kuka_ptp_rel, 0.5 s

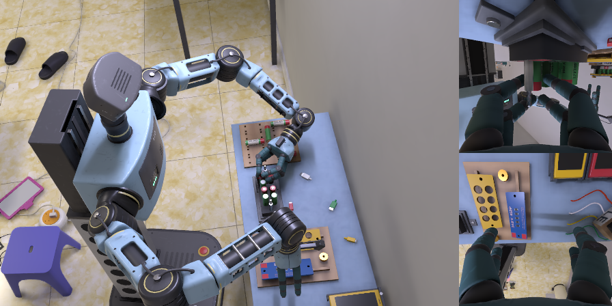R joints 116 49 -113 94 -73 86 -60, 502 -247 154, 0 0 -100, 19 -98 0, 112, tips 19 -66 131, 19 66 131, -19 66 131, -19 -66 131. L joints 75 44 -99 76 -20 84 -21, 411 94 79, -54 -80 -25, 83 -56 0, 19, tips 19 19 131, 19 -17 131, -19 -6 130, -19 12 130. Torso joints 619. Base. Camera 531 -814 1411, -14 59 -80, 99 11 -9

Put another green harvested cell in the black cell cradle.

L: GRIP(16.5)
L: SET_thumb({thumb_x 0.0, thumb_y -1.8, thumb_z 0.1})
L: SET_index({index_x 0.0, index_y 0.5, index_z 1.2})
L: SET_middle({middle_x 0.0, middle_y -10.4, middle_z 1.3})
L: SET_ring({ring_x 0.0, ring_y 3.9, ring_z 1.0})
